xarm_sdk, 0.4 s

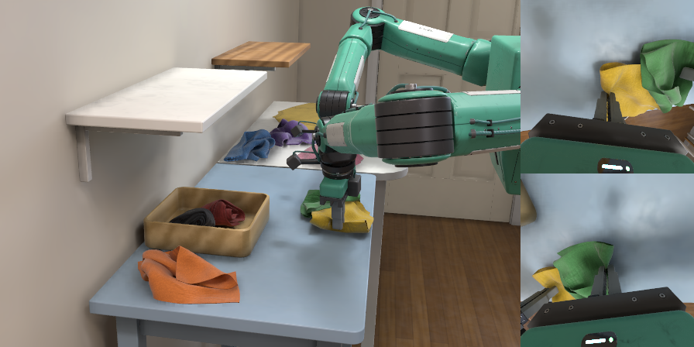R 499 9 831, 1 23 -97, -7 -97 -23, 5. L 460 172 827, -4 -21 -98, -17 -96 22, 4. Base. Camera 376 1408 1328, 19 -93 -31, -98 -21 1
right.set_servo_cartesian([499.3, 9.2, 830.6, -166.7, 0.2, -4.1])
right.set_gripper_position(40)
left.set_servo_cartesian([460.1, 172.2, 827.2, 167.4, 0.0, -9.8])
left.set_gripper_position(28)
base.move(0.0, 0.0, 0.0)

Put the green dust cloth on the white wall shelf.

right.set_servo_cartesian([499.2, 9.2, 855.0, -162.1, 0.4, -4.1])
right.set_gripper_position(0)
left.set_servo_cartesian([459.5, 171.8, 852.0, 162.9, -0.2, -9.8])
left.set_gripper_position(42)
